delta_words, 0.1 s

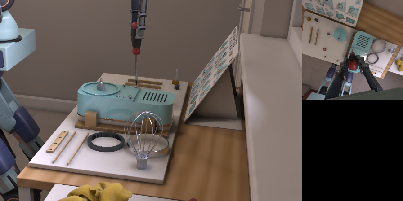R -22 335 1489, 0 100 -1, 44 0 -90, 31. Base. Camera 1366, 2 35 93, 100 -6 0

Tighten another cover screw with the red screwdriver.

R right 1 up 1 away 1 tipaway 1 ccw 26 close 9 B500500500
